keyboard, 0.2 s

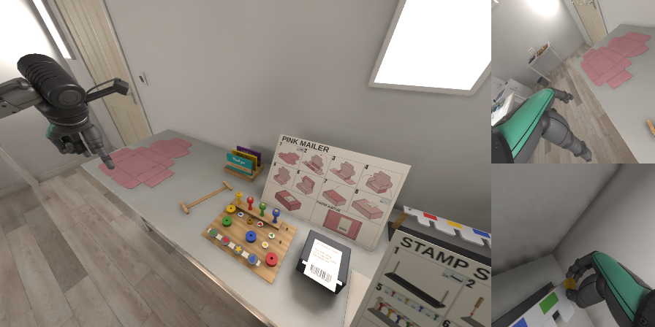R 770 441 221, 1 100 2, 100 -1 -7, 16, tips 11 30 124, 25 61 125, 6 62 125, -10 43 56, -22 42 51. L -388 241 368, 0 100 1, 84 1 -55, 96, tips 15 12 123, 24 -106 124, 6 -107 125, -10 -40 66, -21 -39 59. Base. Head 9 31. Camera 569, -1 58 81, 100 1 0

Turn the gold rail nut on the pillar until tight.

R> z3 thumb 0 -1 0 index 0 3 0 middle 1 3 0
